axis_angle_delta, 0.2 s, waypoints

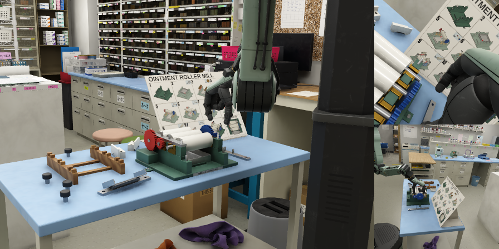R 304 -410 141, -1 -4 -100, 90 -43 0, 38, tips 19 17 149, 19 95 150, 8 52 90, -14 48 79. Base. Camera -135 867 420, 39 -89 -22, -92 -40 2

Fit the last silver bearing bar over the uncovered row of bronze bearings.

position: -2.2 -3.5 -3.3; rotation: 0.97 -0.20 -0.13 1.6; gripper: 3.8; thumb: 0.0 0.0 0.0; middle: 0.0 0.1 0.0; ring: 0.0 0.0 0.0
base: 0.0 0.0 0.0
